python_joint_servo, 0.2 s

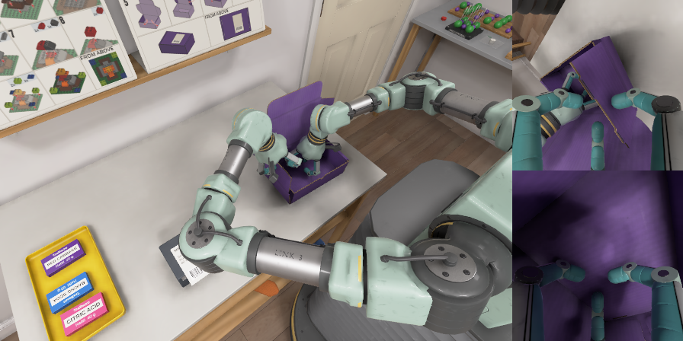R joints 70 19 -93 90 92 -86 -17, 507 -23 801, 10 13 -99, -45 89 7, 37, tips 0 -27 129, 20 12 129, -26 15 133. L joints 70 40 -71 102 118 -89 -10, 489 97 939, -3 -47 -88, 5 88 -47, 44, tips 0 29 132, 26 -15 132, -26 -15 133. Torso joints 387. Base. Camera 115 497 1624, 46 -37 -80, -60 -80 2
right.servo_j([1.223, 0.332, -1.620, 1.574, 1.607, -1.495, -0.304])
right.gripper.move(0.037)
right.move_thumb(0.000, -0.027, 0.129)
right.move_index(0.020, 0.012, 0.129)
right.move_middle(-0.026, 0.015, 0.133)
left.servo_j([1.216, 0.693, -1.245, 1.776, 2.065, -1.561, -0.168])
left.gripper.move(0.044)
left.move_thumb(0.000, 0.029, 0.132)
left.move_index(0.026, -0.015, 0.132)
left.move_middle(-0.026, -0.015, 0.133)
torso.move(0.387)
base.move(0.000, 0.000, 0.000)

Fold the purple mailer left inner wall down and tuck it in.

right.servo_j([1.206, 0.333, -1.618, 1.563, 1.597, -1.477, -0.325])
right.gripper.move(0.044)
right.move_thumb(0.000, -0.030, 0.133)
right.move_index(0.025, 0.015, 0.132)
left.servo_j([1.224, 0.725, -1.261, 1.762, 2.069, -1.599, -0.191])
left.gripper.move(0.053)
left.move_thumb(0.000, 0.034, 0.137)
left.move_index(0.033, -0.019, 0.139)
left.move_middle(-0.033, -0.019, 0.140)
